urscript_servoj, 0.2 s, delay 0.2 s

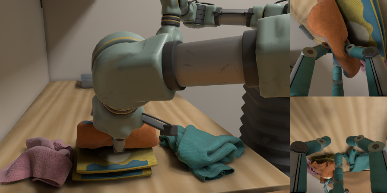R joints 92 26 -82 107 125 -105 -36, 477 -38 149, 8 18 -98, -87 50 2, 35, tips 0 -26 147, 22 13 146, -22 13 146. L joints 75 69 -84 85 -63 66 90, 538 324 95, 28 -74 -61, -22 57 -79, 6, tips 0 14 146, 9 -5 145, -6 -7 144. Torso joints 258. Base. Camera 393 818 289, 17 -96 -24, -99 -17 0
servoj([1.6140, 0.4524, -1.4313, 1.8599, 2.1769, -1.8363, -0.6277]) # right
rq_move(192) # right
set_thumb([0.000, -0.026, 0.147]) # right
set_index([0.022, 0.013, 0.146]) # right
set_middle([-0.022, 0.013, 0.146]) # right
servoj([1.3113, 1.1974, -1.4621, 1.4827, -1.1060, 1.1470, 1.5684]) # left
rq_move(244) # left
set_thumb([0.000, 0.014, 0.146]) # left
set_index([0.009, -0.005, 0.145]) # left
set_middle([-0.006, -0.007, 0.144]) # left
set_torso([0.258])
set_base([0.000, 0.000, 0.0000])

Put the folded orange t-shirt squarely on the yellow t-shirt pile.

set_thumb([0.000, -0.025, 0.147]) # right
set_middle([-0.023, 0.013, 0.146]) # right
servoj([1.2180, 1.1994, -1.4250, 1.4265, -0.9897, 1.1402, 1.4237]) # left
rq_move(255) # left
set_thumb([0.000, 0.001, 0.139]) # left
set_index([-0.005, 0.003, 0.135]) # left
set_middle([0.007, 0.004, 0.135]) # left
set_base([0.000, 0.000, -0.0003])
